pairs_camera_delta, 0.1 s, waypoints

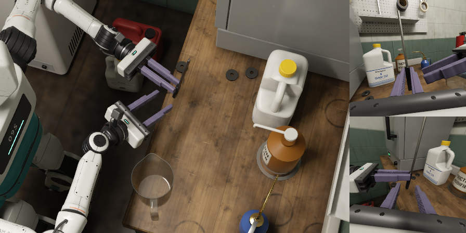R -39 -43 1697, 66 -46 59, 68 70 -21, 48. L -1 -90 1704, 78 58 -24, -62 71 -34, 15. Camera 1702, -1 -38 -93

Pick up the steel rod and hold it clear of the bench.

R: position x=+12 y=-18 z=+14 rotation rx=+2.3 ry=+5.0 rz=-8.2 | L: position x=-9 y=-19 z=-7 rotation rx=-2.7 ry=+8.3 rz=-1.5 grip=-15
